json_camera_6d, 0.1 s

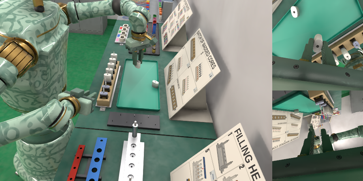R -168 15 814, 30 -26 92, -94 -25 23, 18. L 7 -136 1042, -4 80 60, -83 31 -47, 20. Base. Camera 678, 5 -80 -60
{"right": {"position": [-0.168, 0.015, 0.814], "rotation": [-0.165, 0.932, 0.322, -0.941, -0.247, 0.233], "gripper": 0.018}, "left": {"position": [0.007, -0.136, 1.042], "rotation": [0.563, 0.518, -0.644, -0.826, 0.313, -0.470], "gripper": 0.020}, "base": [0.000, 0.000, 0.000]}

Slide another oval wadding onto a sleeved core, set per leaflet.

{"right": {"position": [-0.168, 0.015, 0.815], "rotation": [-0.165, 0.932, 0.322, -0.941, -0.247, 0.233], "gripper": 0.018}, "left": {"position": [-0.032, -0.124, 1.025], "rotation": [0.745, 0.434, -0.506, -0.664, 0.421, -0.617], "gripper": 0.020}, "base": [0.000, 0.000, 0.000]}
